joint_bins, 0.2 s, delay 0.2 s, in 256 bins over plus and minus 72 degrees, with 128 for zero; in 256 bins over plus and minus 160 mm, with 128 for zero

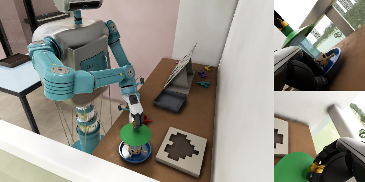R joints 98 33 -104 112 55 -96 120, 493 -180 197, -1 0 -100, 77 -64 0, 20, tips 22 29 124, 23 65 125, 5 64 124. L joints 29 10 -59 82 28 -20 -3, 450 -116 21, 28 -42 -87, -49 71 -50, 0, tips 16 -42 123, 21 -55 125, 5 -56 125. Torso joints 351. Base. Camera 767 -711 757, -38 74 -55, 88 47 3

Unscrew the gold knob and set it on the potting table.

129 137 127 132 124 145 105 8 126 128 128 128 127 128 128 128 128 128 128 128 128 128 128 128 0 128 128 128 128 128 128 128 128 128 128 128 128 128
